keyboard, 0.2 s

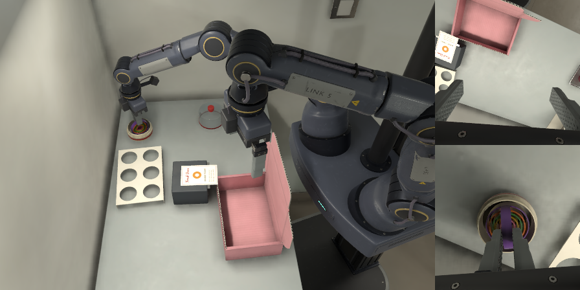R -298 1019 985, 0 100 0, 58 0 -81, 12. L 46 610 506, 0 100 0, 35 0 -94, 110. Base. Camera 1085, -1 76 65, 100 1 0

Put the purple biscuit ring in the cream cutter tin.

R> z16
